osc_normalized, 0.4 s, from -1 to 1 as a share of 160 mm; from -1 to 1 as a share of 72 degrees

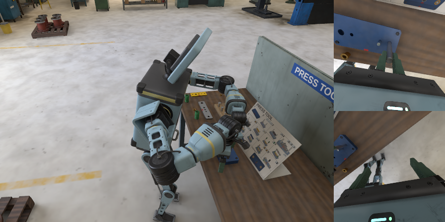R 344 -350 317, 0 1 -100, 0 -100 -1, 110. L 423 -56 144, 0 0 -100, 38 -93 0, 17. Base. Camera 250 -1042 1087, -18 78 -60, 97 23 0

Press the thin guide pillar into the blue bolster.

[0.000, 0.000, 0.000, 0.000, 0.000, 0.000, -1.00, 0.001, 0.000, -0.057, 0.000, 0.000, 0.000, 1.00, 0.000, 0.000, 0.000]
